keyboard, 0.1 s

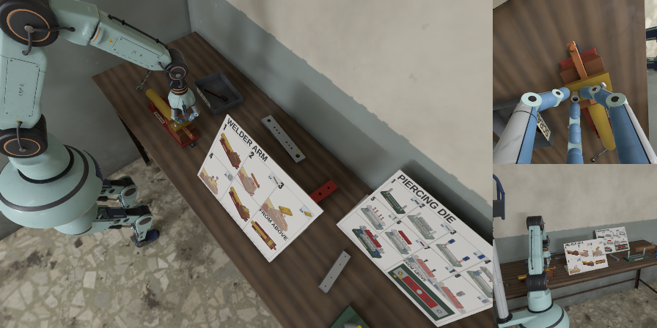R -190 824 653, -1 100 0, -98 -1 20, 20, tips 0 -18 146, 16 9 147, -16 9 146. Base. Camera 930, 5 88 48, 100 -6 0

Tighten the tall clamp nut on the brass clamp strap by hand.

> f1
